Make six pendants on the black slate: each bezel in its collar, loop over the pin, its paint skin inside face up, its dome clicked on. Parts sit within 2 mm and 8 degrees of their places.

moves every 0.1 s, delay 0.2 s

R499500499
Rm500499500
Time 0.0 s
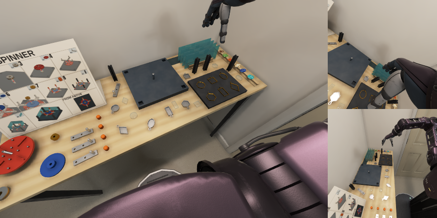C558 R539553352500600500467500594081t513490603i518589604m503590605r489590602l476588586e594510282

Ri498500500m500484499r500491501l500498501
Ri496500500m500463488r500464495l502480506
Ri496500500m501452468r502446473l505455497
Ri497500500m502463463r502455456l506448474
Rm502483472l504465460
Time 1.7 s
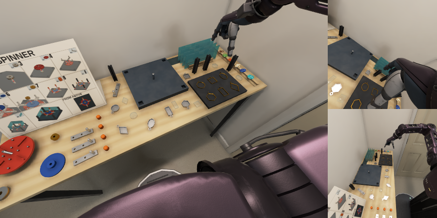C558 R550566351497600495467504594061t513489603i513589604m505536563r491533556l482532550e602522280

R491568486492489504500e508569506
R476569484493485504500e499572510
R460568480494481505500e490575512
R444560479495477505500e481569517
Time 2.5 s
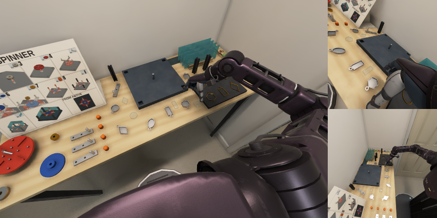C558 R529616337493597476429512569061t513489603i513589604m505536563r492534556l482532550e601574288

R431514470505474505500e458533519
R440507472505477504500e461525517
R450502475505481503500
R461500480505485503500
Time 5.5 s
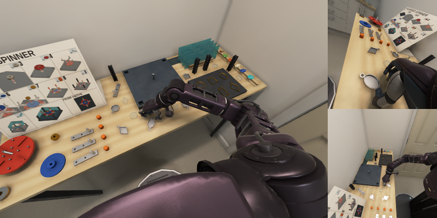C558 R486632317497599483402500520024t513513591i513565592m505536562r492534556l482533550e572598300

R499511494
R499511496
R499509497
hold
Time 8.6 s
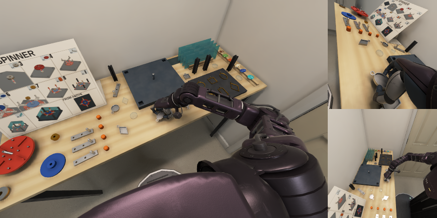C558 R499632323491598485413500549016t514519591i514559592m505537553r492534548l482534544e585594293

R547497534500534499500
R547497534500534499500
R547496534500534499500
R547496534500534499500
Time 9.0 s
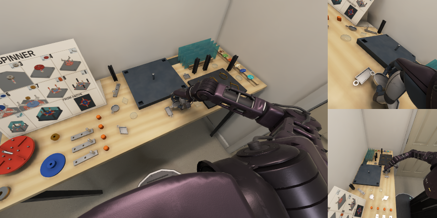C558 R518630337485598490445500583016t514519591i514559592m505537553r492535548l482535543e595587287

R547496534500534500500
R546497534501534500500
R546497533500534499500
R546497533500534499500
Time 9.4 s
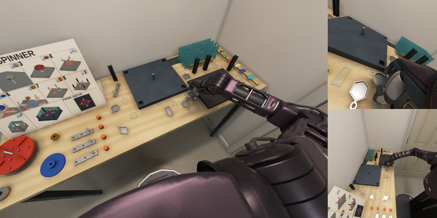C558 R537629351482598497488501599016t514519591i514559592m505537553r492535547l482535543e599583284

R547496534500535499500
R546497534500534499500
R545497534500534499500e486500521
R545497534499534499500e487491526
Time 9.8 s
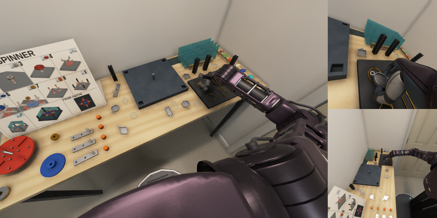C558 R556627365483598506535500594016t514519591i514559592m505537553r492535547l482535543e597585286

R545498534500534499500e484489529
R542502531500531499500e478496528
R533507525500526499500e475502525
R522511517500519499500
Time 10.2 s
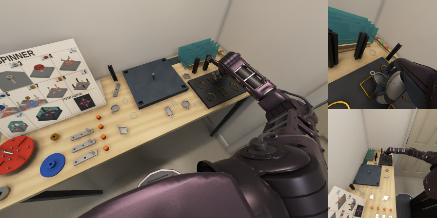C558 R573626378487598512570501572016t514519591i514559592m505537553r492535547l482535543e591583295

R511511509500510499500
hold
R500501500500501500500
hold
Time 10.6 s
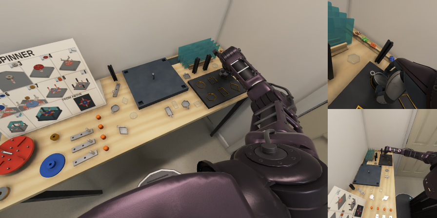C558 R586630387492599515589501545016t514519591i514559592m505537553r492535547l482535543e583584302

hold
R498502497
R498504496i502490496r499501499
R498505496
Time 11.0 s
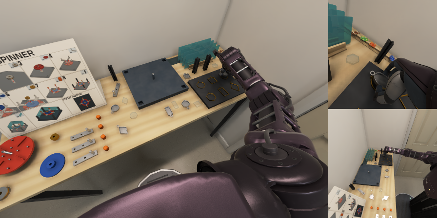C558 R586630388492598515590501544016t514519591i514559592m505537553r492535547l482535543e582584303

R498504498t499506498i501493497r500501500
R499503499t500502499i500497499r501500500
R499501499t500499500i500501500r501499501
Rt500496500i500503500
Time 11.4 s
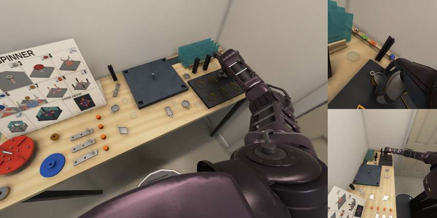C558 R586632387492599515590501544016t514519591i514559592m505537553r491536547l481535543e583585302

Ri500503500
hold
R500498498
R501490496i499501500
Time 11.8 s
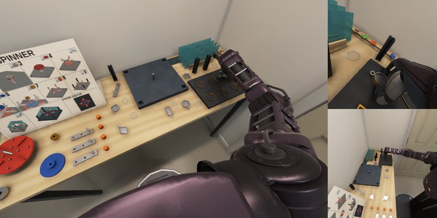C558 R586632387492599515590501544021t514516591i514561591m505537553r492535548l482535543e582586302

R503482492t500501500
R505480489i500501500m500500502r500500502l500500501e516487492
R505485487m500500505r499500503l501498503e517485493
R503491491r499499503l500499503e512489494
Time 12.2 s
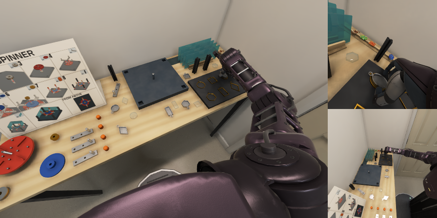C558 R586629385492598515590501544022t514515591i514562592m505537553r492535548l482535543e585584301

R501497495m500500505r499499505l500498505
Rm500500505r500499504l500500503
Rr500500504
R499499500l500500501
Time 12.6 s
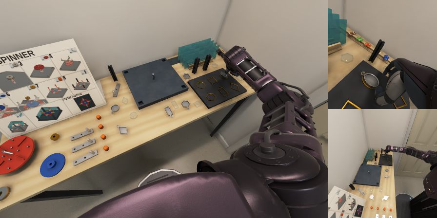C558 R588626382492598515590501544022t514516591i514563592m505537558r491534551l482534546e589580299

Rt503502501i500502501m500500502r500500501
Rt522513503i500515506m499499513r500499506l500499502
Rt538530497i502535504m498524538r499505527l500500514
Rt540546485i504549492m498568538r495539545l494518535
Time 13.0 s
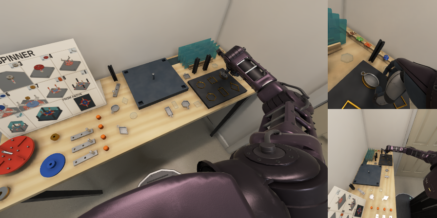C558 R588626382492599515590501544021t515517591i514564592m505537563r492534555l481533548e589580299

Rt521554473i508541485m499586514r494583525l486554532
Rt498547471i507523487m500568490r495578505l483568510
Ri505509492r498550486l488551493
Rt491513492i501500501m500508494r500513492l496520490
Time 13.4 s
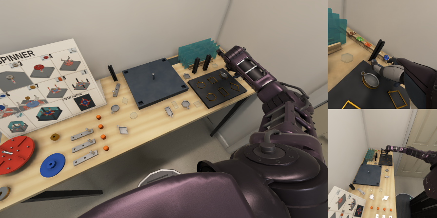C558 R588626382492599515590501544032t560566576i519615587m503607602r486587601l473563588e589580299

Rt496498503i495482515m500484510r500496503l500503498
Rt496483510i492454525m500443513r502462514l502485508
Rt487470511i493431520m501418486r505428496l510450506
Rt476462503i498438508m502432463r506428466l514437483
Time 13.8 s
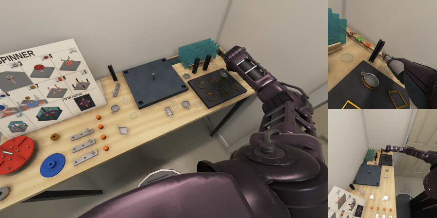C558 R588626382492599515590501544016t549584565i519611592m503615597r486612591l466598577e589580299

Rt476466496i501462499m502466460r504455458l511452467
Rl507480467
Rt490488496i500495498m500499493l503497484
Rr500500495l501500494
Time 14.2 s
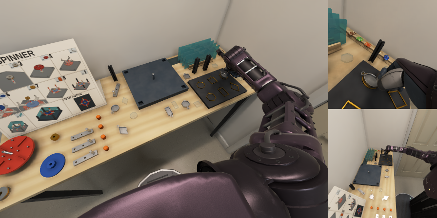C558 R588626382492599515590501544000t528549572i515545606m505537570r491535568l478535567e589580299

R498500499499497499500m500500499
R496500499498491498500t499500499i500501500e505493499
R493501499496484497500t499500499e506491499
R490502498494478496500i500501501r500500499e506491499
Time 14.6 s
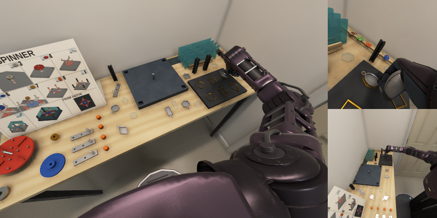C558 R588626382492599514589500547000t519537568i515539604m505536563r492534556l481533550e589580299

R488503498493475495500
R489503498494475495500
R491502499496479496500
R493501498497485496500
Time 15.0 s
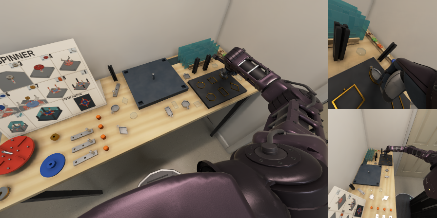C558 R584627381496600504571500571000t518537567i515539604m505536563r492534555l481533550e591577298

R495500499498491497500
R497500499499496499500
hold
hold
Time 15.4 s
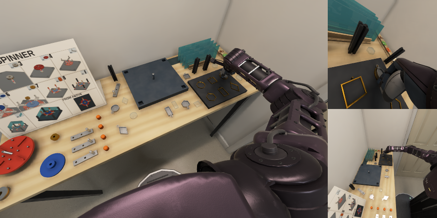C558 R582628381500600500556500583000t518537567i515540604m505536563r492534555l481533550e592577298

hold
R500501500
R501504501
R501504502
R502500502
R504491500
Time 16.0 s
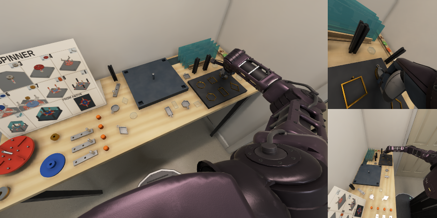C558 R582629381500600500556501583000t518537567i515540604m505536563r492534555l481533550e592577298

R506485496
R509482493
R510484491
R507489494
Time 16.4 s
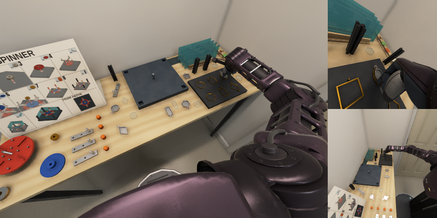C558 R584626381500600500556501583000t518537567i515540604m505536563r492534555l481533550e593576297

R503495497
hold
hold
Ri500501500
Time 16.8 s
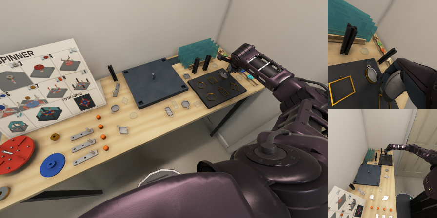C558 R587622380500600500556501583000t518537567i515540604m505536563r492534555l481533550e596573295

Rt500500506i499508502
Rt498493525i497523504
Rt496473536i497537502l501500500
Rt496457530i499536499
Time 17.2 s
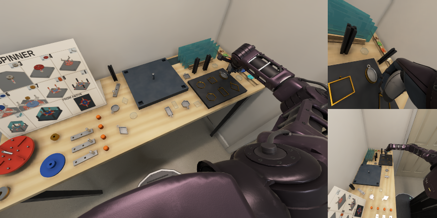C558 R587622379500600500556501583000t518537568i515541605m505536563r492534555l481533550e596573295

Rt497461515i500529496
Rt499474501
Rt499489498
hold
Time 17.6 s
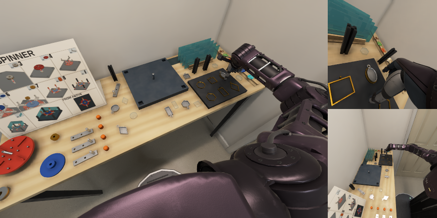C558 R587622379500600500556501583050t513497605i512584606m505536563r492534555l482533550e596573295

hold
hold
Rt500499500
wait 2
R487500496501495500500t500508501i500492499
R474500492501489501500t500512497i500488494
R460500488501482501500t500513494i500488492
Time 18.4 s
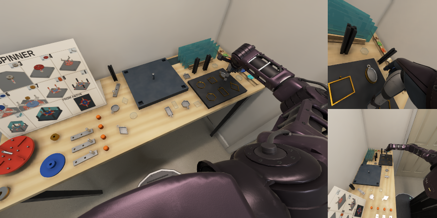C558 R587622379500600500556501583060t513489603i512587604m505536563r492534555l482533550e596573295

R451500486500478501500i500489487
R446501484500476502500i500494493
R444501484500476502500i500496495
R445501484500476502500t498495491i500498499
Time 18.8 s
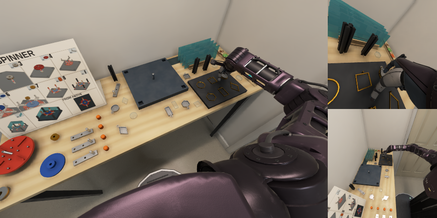C558 R573622376499600501537500593034t517508603i513573597m505536563r492534555l482533550e597572293

R445502484500476503500t499500488
R445502484500476503500t500503497i500499499m500500499e493506506
R444501484500475502500t500505499i501494498m500500498r500500499l500500499e491507508
R445500485500476502500t500503496i500500499m500500499r500499500l501500500e488509510
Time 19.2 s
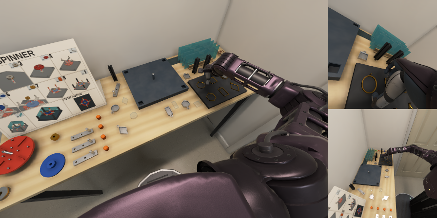C558 R552623369496600500504500600034t513506597i513568592m505536563r492534555l482533550e596575294

R444501484499475502500m500500501
R445501484499476502500m500500501r500500501
R445501484499476502500t500499499i500499500
R446501485499476502500t500502500i501495499m500500499r500501499l500500499
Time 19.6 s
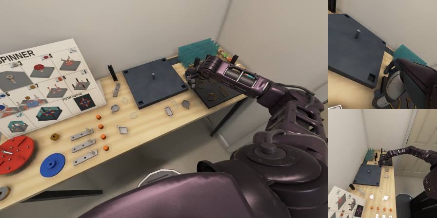C558 R530624363494600498471500596028t513511592i513566591m505536562r492533555l482533550e591579298

R445501485499476502500t500501499i500500501m500501500r499500500l499500500
R446501484499476502500t500501499m500501500
R445501484499476502500m500500501r500500501l500500501
R445500484499476502500i500501500
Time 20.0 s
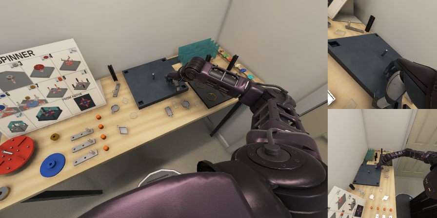C558 R510624358493600495444501583027t513511591i514564590m505536562r492534555l482533550e581584304

R445501484499476502500
R446501484498476501500
R445501484498476501500
R444500484499476501500
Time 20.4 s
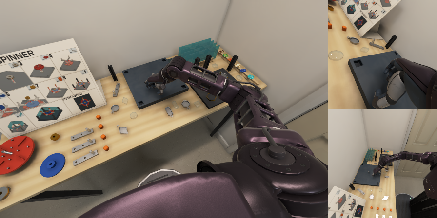C558 R489625351493599490420500559028t513511590i513567592m505537563r492534556l482533550e567588311

R445501484499476501500
R445501484499476501500
R446502484498477501500
R448505484498478500500
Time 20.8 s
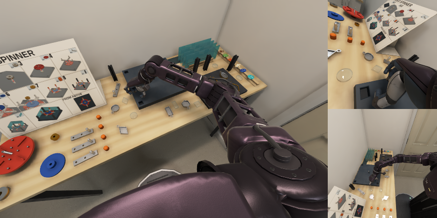C558 R464625344496599486403500525028t513511590i513567592m505537563r492534556l482533550e547589316

R455508486499480500500
R466511489500485500500
R478512493500491500500
R490508496500496500500
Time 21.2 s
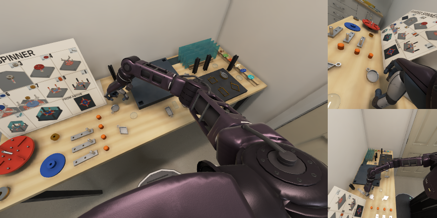C558 R446627339501598482400500498028t513511590i513567592m505537563r492534556l482533550e524587317

R497503498
hold
hold
R503506496501496500500
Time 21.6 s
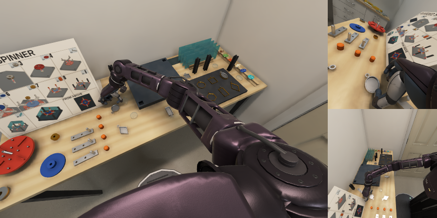C558 R439631336503598482401500486028t513511590i513567592m505537563r492534556l482533550e516586315

R506513492501492500500
R506517491500493500500
R504515492500496500500
hold
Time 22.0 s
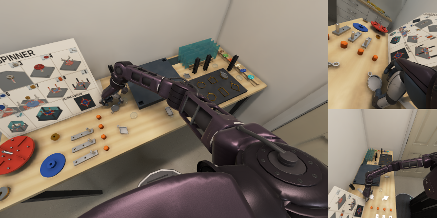C558 R440633335503598483402500481028t513511590i513567592m505537563r492534556l482533550e516587314

R500503498
hold
Rt500505500i500495500
hold
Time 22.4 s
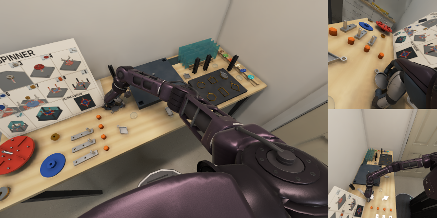C558 R441637334504598483403500478028t513511590i513567592m505537563r492534556l482533550e517590313

Ri500495500
Rt500499500i500499499
Rt500502500i500496499m500500498r500500499l500500499
Rt500505499i501493498m500500497r500500497l501500498
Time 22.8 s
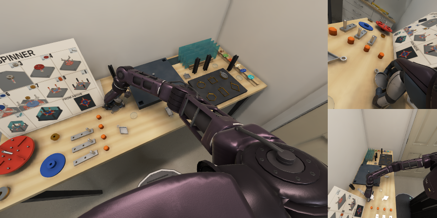C558 R441637334504598483403500478023t513514591i513564592m505537563r492534556l482533550e517590313

Rt501507499i501493498
Rt501507499i501492498m500500497l501500498
Rt501508498m500500497r500500498l501500498
Rr500500498
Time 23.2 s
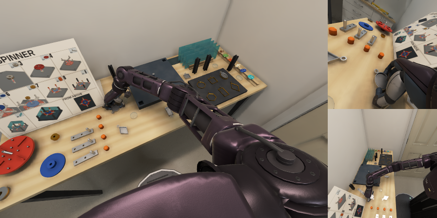C558 R441637334504598483403500478022t513514591i514562591m505537560r492534553l483533549e517590313

Rm500500497r500500498l500500498
R500497499
R502488499500501500500m500500497r500500498l500500498e508494506
R506477501500504500500e517488511
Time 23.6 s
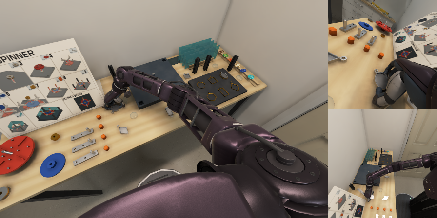C558 R441637334504598483403500478022t513515590i514562592m505537557r492534551l483533546e517590313

R518468505500511500500e535486515
R531466509500519500500m500501498r500501498l500501499e550489514
R545472513500527500500e563494509
R552483515499531500500e566498501
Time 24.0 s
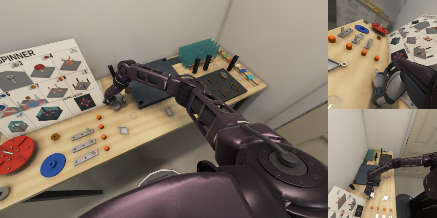C558 R446628335502599483401500488022t514515590i514562592m505537554r492534550l483533545e524586317

R555493515499534500500
R555498516499535500500r499501499l500501499
R554501515500534500500
R555501516500534500500
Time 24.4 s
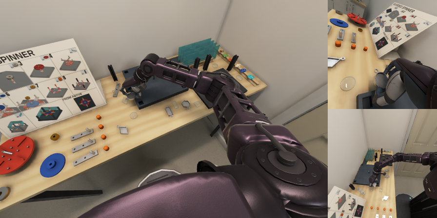C558 R466622342494598484405500531022t514515590i514562592m505538553r492535548l482534544e549584318

R555502516500534500500
R555502516499535500500
R555502516499535500500
R555501516500535500500
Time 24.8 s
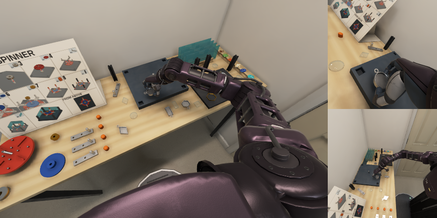C558 R488623349487598488430499571022t514515590i514562592m505538553r491535548l482535543e569584312

R555501516500534499500
R555502516500534499500
R555502517500535499500
R554502517500535500500e518490488
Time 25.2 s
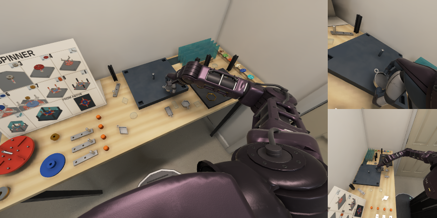C558 R510623356483598495470500596022t514515590i514562592m505538553r491535548l482535543e583583304

R555502516500535500500
R554503516500534500500
R551506515500533499500
R545509514500530499500
